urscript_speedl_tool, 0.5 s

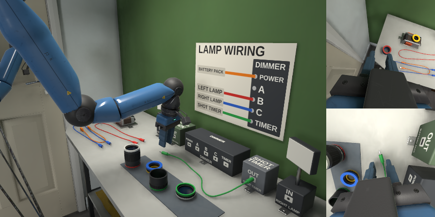R 2 388 828, -14 98 11, 63 0 77, 28. L -566 173 1234, 53 70 48, 68 0 -74, 30. Base. Camera 448, -1 29 96, 100 2 0

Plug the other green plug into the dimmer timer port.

speedl(in_tool([0.013, 0.003, 0.004, 0.02, -0.01, -0.07]), a=5) # right
rq_move(178) # right
speedl(in_tool([0.000, 0.000, 0.000, 0.00, 0.00, 0.00]), a=5) # left
rq_move(173) # left
set_base([0.000, 0.000, 0.000])
